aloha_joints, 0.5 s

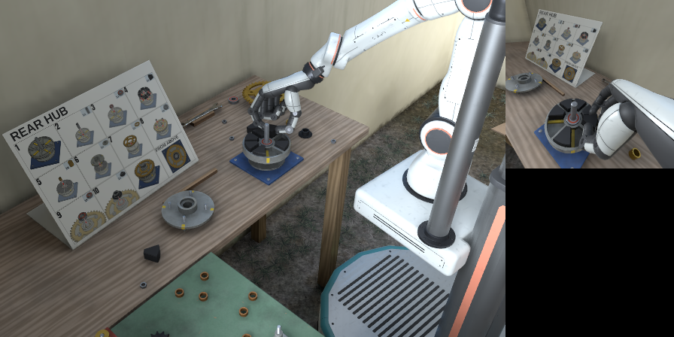R joints -13 -6 137 59 37 -72, 450 255 74, -18 38 -91, 88 48 3, 9, tips 25 45 154, 25 89 156, 9 62 100, -14 58 89, -30 57 80. Torso joints 394. Base. Camera -482 1052 957, 61 -47 -64, -62 -78 -1
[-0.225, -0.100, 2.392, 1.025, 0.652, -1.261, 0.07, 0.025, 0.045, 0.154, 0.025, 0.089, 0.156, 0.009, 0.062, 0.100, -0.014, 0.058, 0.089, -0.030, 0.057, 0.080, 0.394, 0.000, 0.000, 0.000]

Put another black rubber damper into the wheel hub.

[-0.236, -0.122, 2.411, 1.040, 0.610, -1.216, 0.09, 0.025, 0.044, 0.154, 0.025, 0.091, 0.156, 0.009, 0.062, 0.100, -0.014, 0.058, 0.089, -0.030, 0.057, 0.081, 0.394, 0.000, 0.000, 0.000]
